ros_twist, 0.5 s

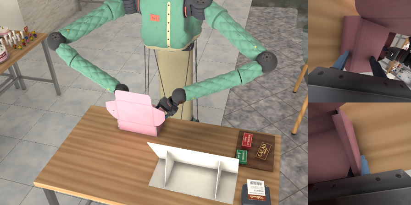R 593 -123 15, 0 0 -100, -3 -100 0, 9. L 598 105 93, -2 -63 -78, -2 -78 63, 63. Base. Camera 2028 634 1346, -74 -29 -61, -32 95 -6

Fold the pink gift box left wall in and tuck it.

right_twist: {linear: {x: 0.001, y: -0.001, z: -0.001}, angular: {x: 0.00, y: 0.00, z: 0.00}}
right_gripper: {position: 0.000}
left_twist: {linear: {x: 0.002, y: -0.008, z: -0.057}, angular: {x: 1.04, y: -0.04, z: 0.01}}
left_gripper: {position: 0.049}
cmd_vel: {linear: {x: 0.000, y: 0.000}, angular: {z: 0.000}}
